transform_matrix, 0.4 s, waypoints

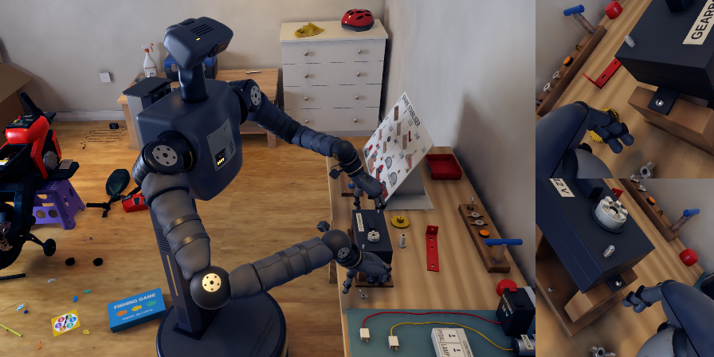R 578 -81 58, 0 0 -100, 69 73 0, 96, tips 16 -11 123, 24 103 125, 6 106 125, -10 39 65, -22 40 58. L 499 256 44, 0 0 -100, -99 15 0, 46, tips 15 -16 125, 24 -77 126, 6 -77 125, -10 -41 65, -22 -40 58. Base. Camera 744 -943 990, -38 74 -56, 90 42 -6
right matrix: -0.727 0.687 0.001 0.578 0.687 0.727 -0.003 -0.081 -0.003 -0.001 -1.000 0.058; gripper: 0.096; thumb: 0.016 -0.011 0.123; index: 0.024 0.103 0.125; middle: 0.006 0.106 0.125; ring: -0.010 0.039 0.065; little: -0.022 0.040 0.058
left matrix: -0.145 -0.989 0.001 0.499 -0.989 0.145 0.002 0.256 -0.002 -0.001 -1.000 0.044; gripper: 0.046; thumb: 0.015 -0.016 0.125; index: 0.024 -0.077 0.126; middle: 0.006 -0.077 0.125; ring: -0.010 -0.041 0.065; little: -0.022 -0.040 0.058
base: 0.000 0.000 0.000

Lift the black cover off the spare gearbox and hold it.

right matrix: -0.686 0.728 -0.003 0.577 0.728 0.686 0.003 -0.069 0.004 0.000 -1.000 0.145; thumb: 0.015 -0.012 0.123; index: 0.024 0.106 0.124; ring: -0.010 0.040 0.066; little: -0.021 0.039 0.059
left matrix: -0.145 -0.989 -0.002 0.498 -0.989 0.145 -0.014 0.255 0.014 0.000 -1.000 0.115; gripper: 0.047; thumb: 0.015 -0.015 0.124; index: 0.024 -0.078 0.125; ring: -0.010 -0.040 0.066; little: -0.022 -0.039 0.060
